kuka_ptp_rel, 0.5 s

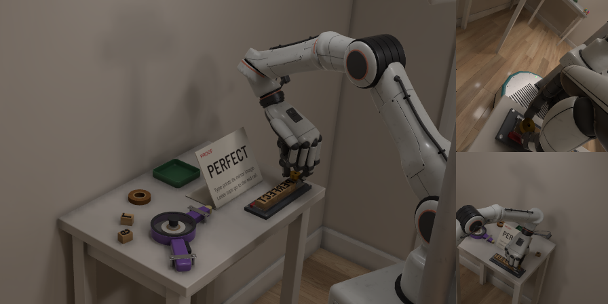R joints -5 42 74 -53 122 121, 596 -16 51, 0 1 -100, -92 -38 0, 9, tips 15 44 177, 27 85 178, 10 64 99, -14 59 88, -31 57 80. Torso joints 418. Camera -776 1041 993, 76 -47 -46, -50 -87 6

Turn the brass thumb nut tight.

GRIP(16.6)
SET_thumb({thumb_x -3.3, thumb_y -21.4, thumb_z 4.3})
SET_index({index_x -2.8, index_y 21.6, index_z 5.7})
